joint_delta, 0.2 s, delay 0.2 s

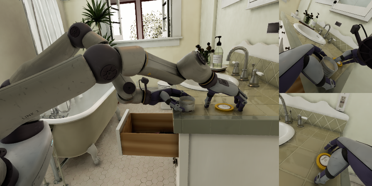R joints -13 68 51 -61 28 87, 825 -85 242, 25 33 -91, 89 -46 8, 98, tips 17 -6 137, 28 109 138, 6 109 138, -17 109 134. L joints -25 59 97 28 -51 42, 688 -33 248, 63 -69 -36, -75 -66 -5, 83, tips 17 -2 137, 27 -102 138, 5 -101 138, -11 -31 89. Camera 345 -586 527, 25 91 -33, 95 -29 -7

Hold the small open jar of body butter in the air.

R497506485518512478489t500505500i499494500m500495500r500495500 L500500501499499501489t500494500i500503500m500505500r500500500
